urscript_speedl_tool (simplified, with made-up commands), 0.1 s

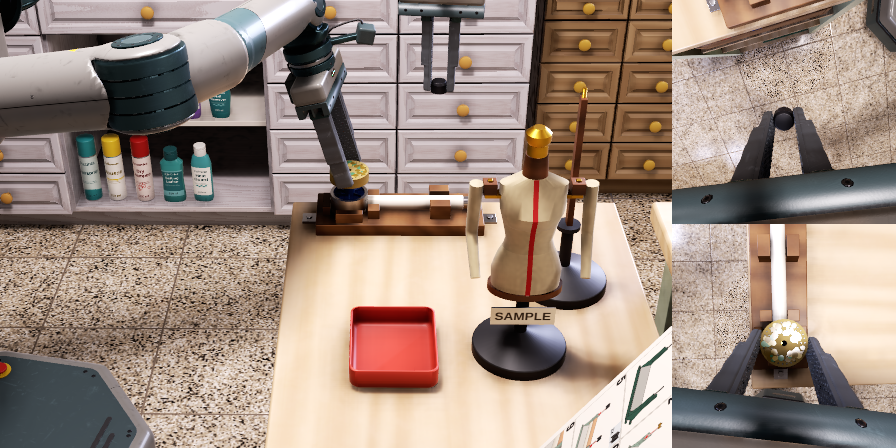R 3 830 1399, 27 96 -5, -19 0 -98, 56. L 150 780 1577, 0 100 0, -99 0 15, 24. Camera 924, -1 55 83, 100 2 0

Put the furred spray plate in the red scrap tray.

right: speedl(in_tool([0.070, 0.205, -0.010, 0.00, 0.00, 0.00]), a=5)
right: rq_move(163)
left: speedl(in_tool([0.000, 0.000, 0.000, 0.00, 0.00, 0.00]), a=5)
left: rq_move(255)
